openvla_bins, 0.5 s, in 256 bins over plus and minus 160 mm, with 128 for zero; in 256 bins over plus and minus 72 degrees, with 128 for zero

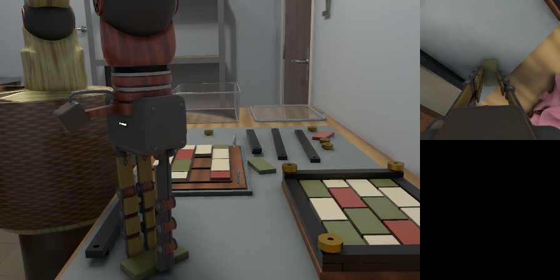R -68 124 460, 3 97 24, 66 16 -74, 35. Camera 268, -3 -97 -24

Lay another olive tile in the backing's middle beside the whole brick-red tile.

133 83 168 127 112 124 42
